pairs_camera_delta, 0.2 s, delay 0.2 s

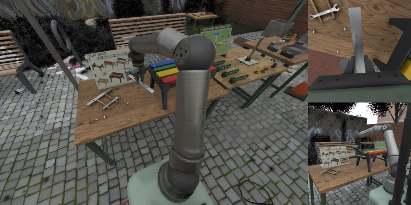R -89 -133 715, 0 67 74, 73 -51 46, 26. Camera 679, 0 -67 -75

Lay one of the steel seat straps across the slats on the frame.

position x=+67 y=-75 z=+8 rotation rx=+0.3 ry=+10.3 rz=+11.6 grip=-26
